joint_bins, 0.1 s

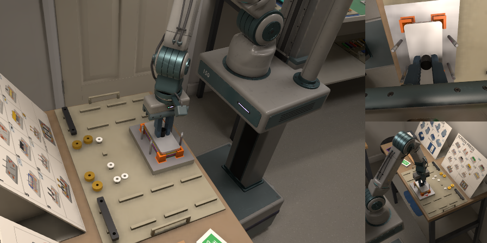R joints 6 32 25 124 -28 29 -43, 454 113 71, 0 0 -100, 99 -11 0, 17. Torso joints 549. Base. Camera 879 689 746, -49 -57 -66, -83 54 14

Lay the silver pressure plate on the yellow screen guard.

128 129 128 128 128 128 128 29 128 128 128 128
